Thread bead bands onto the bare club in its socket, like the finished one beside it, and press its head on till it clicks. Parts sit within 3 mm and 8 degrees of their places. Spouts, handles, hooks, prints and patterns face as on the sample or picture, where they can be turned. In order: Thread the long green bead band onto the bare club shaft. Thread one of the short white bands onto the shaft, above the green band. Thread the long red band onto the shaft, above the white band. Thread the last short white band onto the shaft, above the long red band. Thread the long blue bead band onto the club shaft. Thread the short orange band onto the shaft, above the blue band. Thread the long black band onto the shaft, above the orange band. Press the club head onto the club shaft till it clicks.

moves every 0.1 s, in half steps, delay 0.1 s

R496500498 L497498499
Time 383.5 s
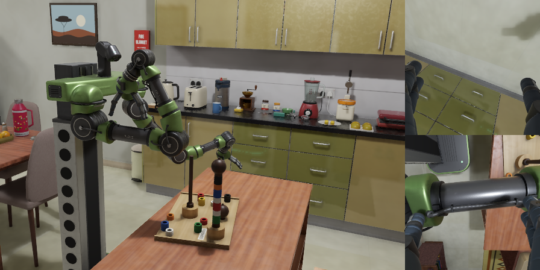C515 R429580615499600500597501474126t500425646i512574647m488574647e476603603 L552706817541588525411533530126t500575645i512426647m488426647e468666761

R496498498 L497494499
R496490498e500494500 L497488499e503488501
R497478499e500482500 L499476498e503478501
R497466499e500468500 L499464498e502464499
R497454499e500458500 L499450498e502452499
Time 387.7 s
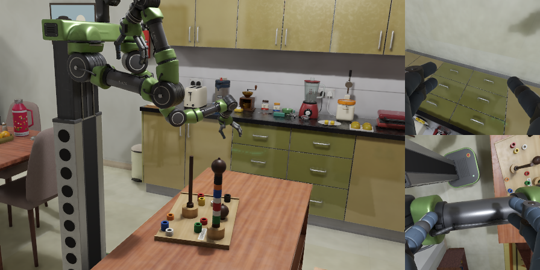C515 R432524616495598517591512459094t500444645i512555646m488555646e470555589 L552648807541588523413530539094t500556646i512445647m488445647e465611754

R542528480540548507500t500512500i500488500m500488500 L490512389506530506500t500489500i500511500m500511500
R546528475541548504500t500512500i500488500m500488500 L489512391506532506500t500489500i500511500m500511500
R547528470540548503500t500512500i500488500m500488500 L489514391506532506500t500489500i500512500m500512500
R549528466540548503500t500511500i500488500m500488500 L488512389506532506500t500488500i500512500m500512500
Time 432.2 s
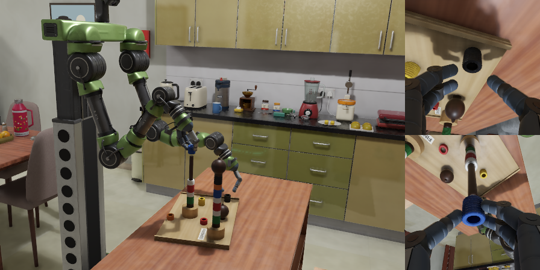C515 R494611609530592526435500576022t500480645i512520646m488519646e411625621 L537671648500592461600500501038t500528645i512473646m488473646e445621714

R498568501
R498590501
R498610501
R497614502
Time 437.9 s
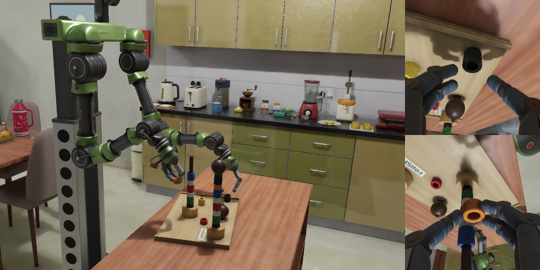C515 R481639601528592527429500570022t500480645i512520646m488520647e381629628 L537671648500592461600500501038t500528645i512473646m488473646e445621714

R525356517
R533362522t500505499i500497499
R543384527t500506498i500496498
R551410531t500505499i500496499m500495499
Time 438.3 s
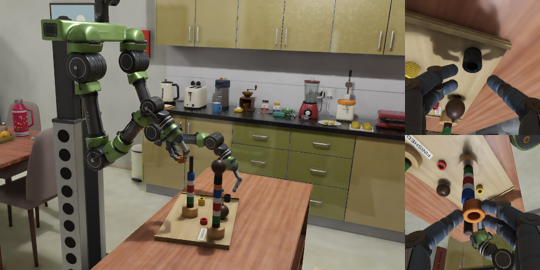C515 R485617603528592527429500570023t500480645i512520646m488520646e398628622 L537671648500592461600500501038t500528645i512473646m488473646e445621714

R552442533t500505498
R547468529
R532486520
hold
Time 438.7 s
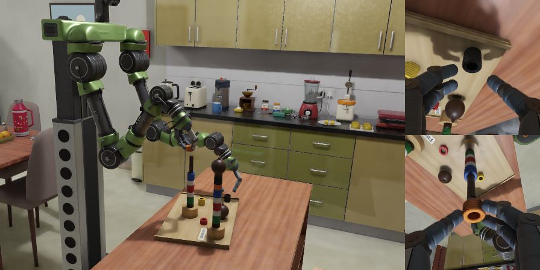C515 R492609607527592528429500570023t500480645i512520646m488520647e413625619 L537671648500592461600500501038t500528645i512473646m488473646e445621714

hold
R499498503
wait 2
R498512504
R498526504
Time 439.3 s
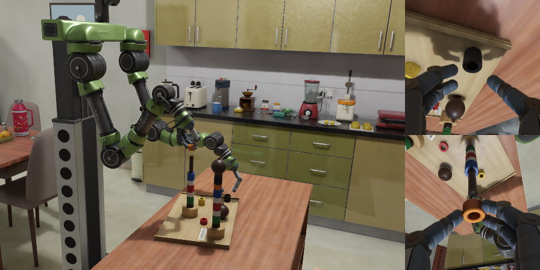C515 R494608609527592528429500570023t500480645i512520646m488520647e415624619 L537671648500592461600500501038t500528645i512473646m488473646e445621714

R498538504
R497542502
R498546501
R498554501
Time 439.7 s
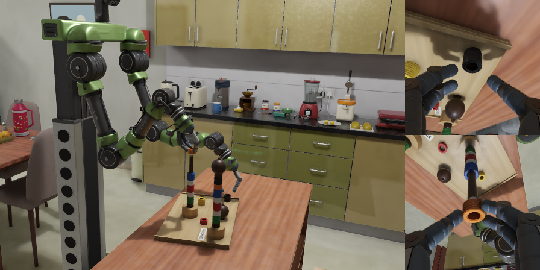C515 R494612609527592528429500570023t500480645i512520646m488520647e411625620 L537671648500592461600500501038t500528645i512473646m488473646e445621714

R498574501
R498590501
R497588502
R497572502t500503499i500497499m500496499
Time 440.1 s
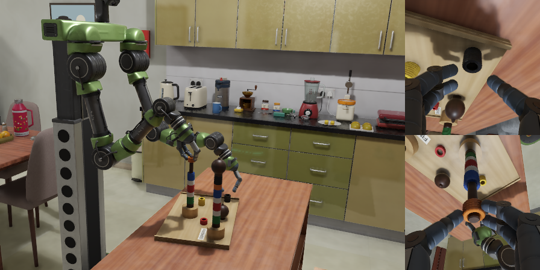C515 R494621609527592528429500570023t500480645i512520646m488520647e403627622 L537671648500592461600500501038t500528645i512473646m488473646e445621714

R497546502t500501500i500499500m500499500
R498524501t500499500i500501500m500501500
R498510501t500498500i500502500m500502500
Rt500497500i500504500m500504500
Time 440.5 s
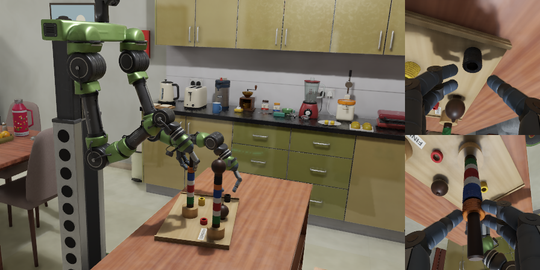C515 R494632609527592528429500570024t500479645i512520647m488521647e397628624 L537671648500592461600500501038t500528645i512473646m488473646e445621714

R498500501t500496500i500505500m500505500
Rt500493500i500507500m500507500
Rt500494500
hold
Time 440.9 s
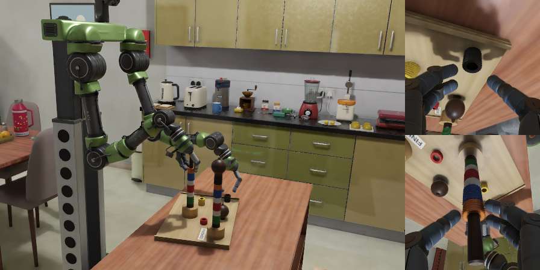C515 R494633609527592528429500570034t500474645i512526647m488526647e396628624 L537671648500592461600500501038t500528645i512473646m488473646e445621714

R497498499t500498500 L498500501
R488492493i500501500 L498506501
R480488484 L498516501
R470490472500498500500 L498530501
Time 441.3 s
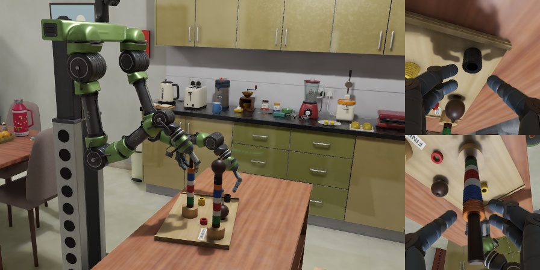C515 R494632608527592528429500570042t500470645i512529647m488529647e396628624 L537672648500592461600500501038t500528645i512473646m488473646e445621714

R466494455 L497540499
R469500430 L497540499
R474504405 L499534498t500497500i500503500m500504500
R481504386 L500522500t500493500i500507500m500506500
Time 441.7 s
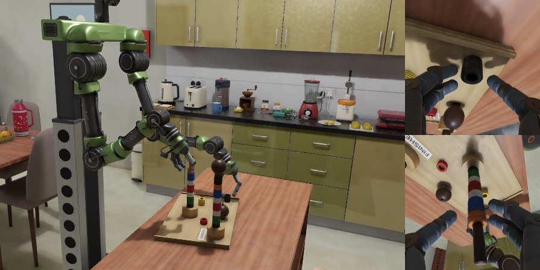C515 R489631601527592528428500570042t500470645i512529647m488529647e395628623 L537677648500592461600500501038t500528645i512473646m488473646e445621714

R485502381 L498514501t500497500i500502500m500502500
R489502398 Lt500498500i500502500m500502500
R489502424498502501500 Lt500496500i500504500m500504500
R492502455
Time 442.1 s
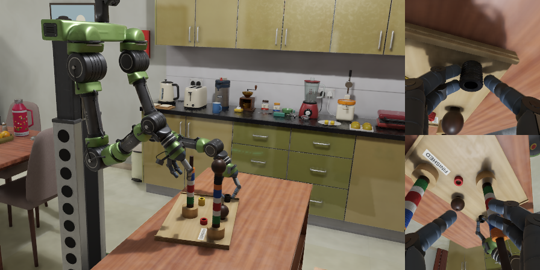C515 R487632584527592529428499570042t500470645i512529647m488529647e398628619 L537680647500592461600500501029t500524645i512477646m488478646e446621714

L498496501t500496500i500504500m500504500
L498484501t500499500i500501500m500501500
L493466497t500496498i500503499m500502499
L481438486499502498500t500493497i500505498m500505498
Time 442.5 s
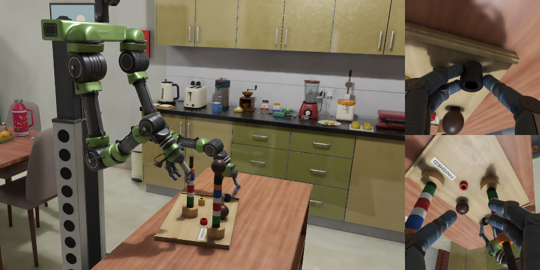C515 R487633580527592528429500570042t500470645i512529647m488529647e399627617 L537679647500592461600500501025t500522646i512479647m488480647e446621714

L465414472500504500500t500492497i500506498m500506498
L451394458500506500500i500506498
L440386448500506500500
L435382444500508500500
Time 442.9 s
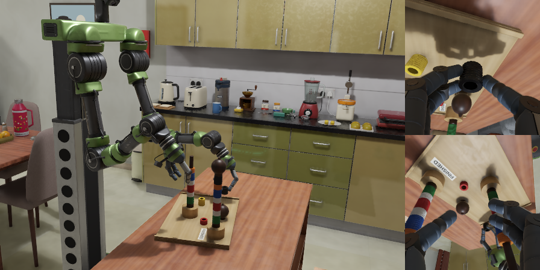C515 R487633580527592528429500570042t500470645i512529647m488529647e399627617 L533666643500592461600500499023t500520644i512479646m488481646e444622714

L434382443500508500500
L435380444498508501500
L438378445498508501500
L437376448498508501500
